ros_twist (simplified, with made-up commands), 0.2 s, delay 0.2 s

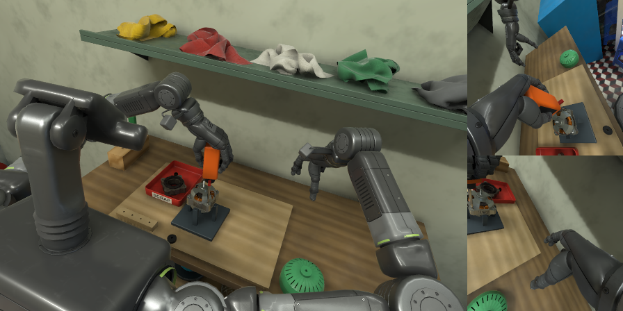R 497 -323 255, 0 0 -100, 82 57 0, 91, tips 15 -6 124, 23 100 126, 6 100 125, -10 41 66, -22 39 60. L 415 -72 273, 4 2 -100, -26 97 1, 36, tips 9 -23 124, 22 -75 125, 4 -73 125, -12 -72 122, -28 -72 109. Base. Camera -126 -300 711, 79 24 -56, 36 -93 11

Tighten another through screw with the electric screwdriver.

right_twist: {linear: {x: 0.000, y: 0.000, z: 0.000}, angular: {x: 0.00, y: 0.00, z: 0.00}}
right_gripper: {position: 0.091}
right_thumb: {thumb_x: 0.000, thumb_y: 0.000, thumb_z: 0.000}
right_index: {index_x: 0.000, index_y: 0.000, index_z: 0.000}
right_middle: {middle_x: 0.000, middle_y: 0.000, middle_z: 0.000}
right_ring: {ring_x: 0.000, ring_y: 0.000, ring_z: 0.000}
right_little: {little_x: 0.000, little_y: 0.000, little_z: 0.000}
left_twist: {linear: {x: 0.000, y: 0.000, z: 0.000}, angular: {x: 0.00, y: 0.00, z: 0.00}}
left_gripper: {position: 0.022}
left_thumb: {thumb_x: 0.000, thumb_y: 0.000, thumb_z: 0.000}
left_index: {index_x: 0.000, index_y: 0.000, index_z: 0.000}
left_middle: {middle_x: 0.000, middle_y: 0.000, middle_z: 0.000}
left_ring: {ring_x: 0.000, ring_y: 0.000, ring_z: 0.000}
left_little: {little_x: 0.000, little_y: 0.000, little_z: 0.000}
cmd_vel: {linear: {x: 0.000, y: 0.000}, angular: {z: 0.00}}
